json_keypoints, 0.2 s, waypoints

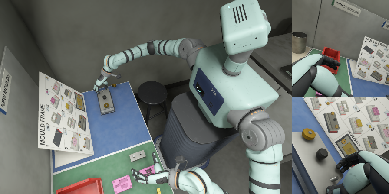R 524 -377 868, 0 0 -100, 96 28 0, 40, tips 13 13 105, 20 66 105, 5 66 105. L 438 165 1029, 21 -87 -44, -94 -30 15, 81, tips 13 10 103, 18 -89 104, 3 -89 105. Base. Camera 512 307 1682, -23 -54 -81, -94 34 4
{"right": {"points": [523.4, -377.0, 988.4, 494.5, -385.6, 868.4, 552.6, -369.0, 868.4], "thumb": [12.8, 12.8, 104.8], "index": [20.4, 65.6, 105.4], "middle": [5.0, 66.0, 105.0]}, "left": {"points": [413.7, 269.2, 1081.8, 391.1, 149.5, 1036.2, 485.8, 179.7, 1020.9], "thumb": [12.7, 10.3, 103.3], "index": [17.8, -89.0, 104.3], "middle": [3.4, -89.5, 105.3]}, "base": [0.0, 0.0, 0.000]}

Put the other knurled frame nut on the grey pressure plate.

{"right": {"points": [518.0, -381.8, 1012.4, 489.7, -390.5, 892.3, 546.9, -374.2, 892.4], "thumb": [12.9, 13.4, 104.7], "index": [20.3, 65.7, 105.4], "middle": [5.0, 66.1, 105.0]}, "left": {"points": [413.9, 268.9, 1081.8, 391.3, 149.2, 1036.2, 486.1, 179.4, 1020.9]}, "base": [0.1, -0.2, 0.000]}
